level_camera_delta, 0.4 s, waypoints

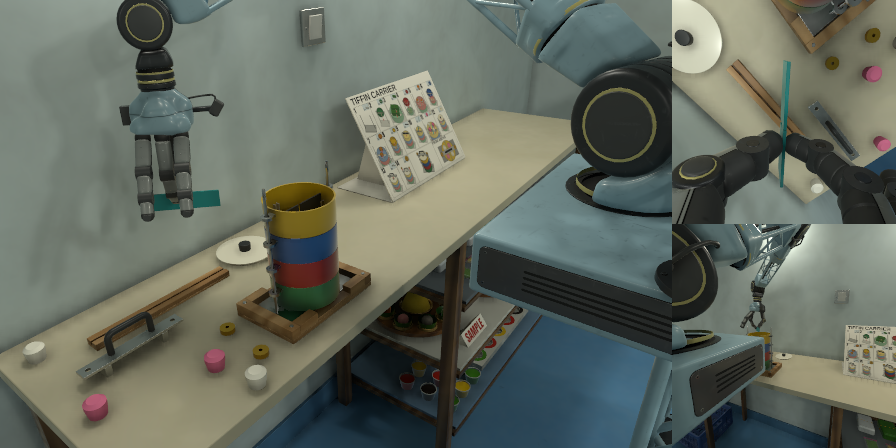R -299 352 863, 0 100 -6, 15 -6 -99, 0, tips 0 -13 176, 30 105 171, 0 10 178, -30 106 171. Base. Camera 592, -2 45 89, 100 4 0

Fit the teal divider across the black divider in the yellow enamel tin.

R622439526499558499500t500503499m500494498r500501500 B500500500
